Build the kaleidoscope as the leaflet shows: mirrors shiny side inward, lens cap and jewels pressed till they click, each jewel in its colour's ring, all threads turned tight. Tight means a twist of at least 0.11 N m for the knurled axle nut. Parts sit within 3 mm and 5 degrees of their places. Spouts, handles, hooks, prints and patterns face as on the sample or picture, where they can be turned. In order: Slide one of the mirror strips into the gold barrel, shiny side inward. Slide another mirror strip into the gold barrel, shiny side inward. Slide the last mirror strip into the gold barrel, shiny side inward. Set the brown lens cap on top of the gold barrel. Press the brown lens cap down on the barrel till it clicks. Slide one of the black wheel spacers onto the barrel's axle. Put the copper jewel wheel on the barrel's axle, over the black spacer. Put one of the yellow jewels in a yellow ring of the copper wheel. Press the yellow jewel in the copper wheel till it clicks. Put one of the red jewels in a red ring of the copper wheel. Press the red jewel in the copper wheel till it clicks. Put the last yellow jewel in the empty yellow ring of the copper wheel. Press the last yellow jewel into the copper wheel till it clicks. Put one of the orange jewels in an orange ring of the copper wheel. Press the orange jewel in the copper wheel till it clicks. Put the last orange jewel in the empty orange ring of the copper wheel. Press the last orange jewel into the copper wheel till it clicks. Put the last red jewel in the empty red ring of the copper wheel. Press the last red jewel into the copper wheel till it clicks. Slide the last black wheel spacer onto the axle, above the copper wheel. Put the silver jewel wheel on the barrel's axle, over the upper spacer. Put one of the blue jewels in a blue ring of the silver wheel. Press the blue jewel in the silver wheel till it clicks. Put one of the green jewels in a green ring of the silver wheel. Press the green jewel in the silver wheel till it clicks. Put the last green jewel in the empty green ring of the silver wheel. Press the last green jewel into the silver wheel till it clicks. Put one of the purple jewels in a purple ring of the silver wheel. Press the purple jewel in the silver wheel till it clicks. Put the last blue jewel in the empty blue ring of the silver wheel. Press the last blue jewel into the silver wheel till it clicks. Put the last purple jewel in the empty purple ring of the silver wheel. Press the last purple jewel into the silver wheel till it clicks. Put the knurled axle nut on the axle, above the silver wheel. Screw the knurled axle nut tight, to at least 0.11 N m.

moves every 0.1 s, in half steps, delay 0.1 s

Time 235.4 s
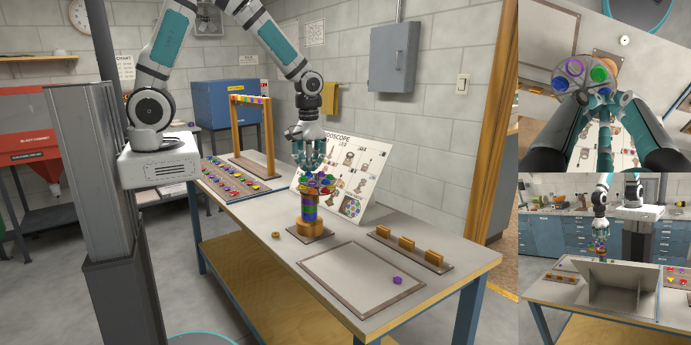C519 R537580487500600500514500599006t500489646i511496646m507509646r494509646l489496645e466445472

R497512499t500500501m500500501r500501501l500500501
R497514499
R499514498
R499516496
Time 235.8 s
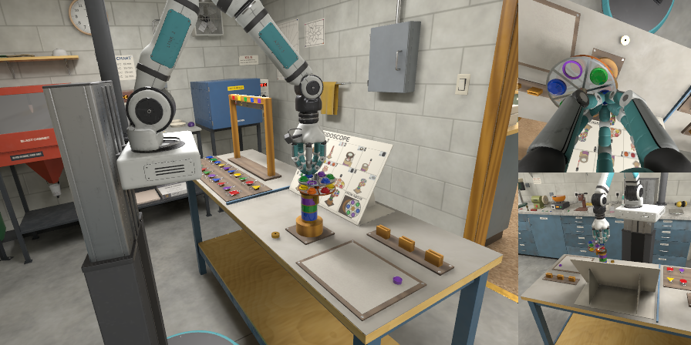C519 R537582487500600500514500599009t500488647i512496647m507510647r493510647l488496647e468446473

R497520497
R497526497r500499500
R497528497
R497530497m499498499
